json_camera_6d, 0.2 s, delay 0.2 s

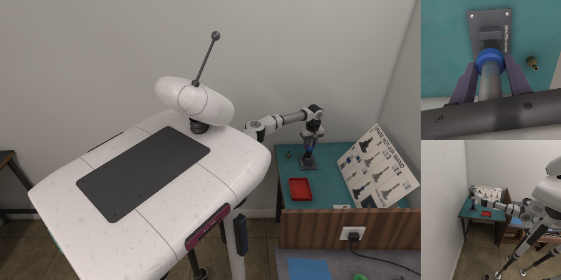R 549 33 1526, 11 78 62, -99 15 -1, 39. Base. Camera 1154, -11 -78 -62
{"arm": {"position": [0.549, 0.033, 1.526], "rotation": [0.104, 0.613, -0.784, -0.989, 0.149, -0.015], "gripper": 0.039}, "base": [0.000, 0.000, 0.000]}

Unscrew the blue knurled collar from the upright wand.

{"arm": {"position": [0.550, 0.033, 1.525], "rotation": [0.880, 0.221, -0.421, -0.464, 0.589, -0.661], "gripper": 0.029}, "base": [0.000, 0.000, 0.000]}
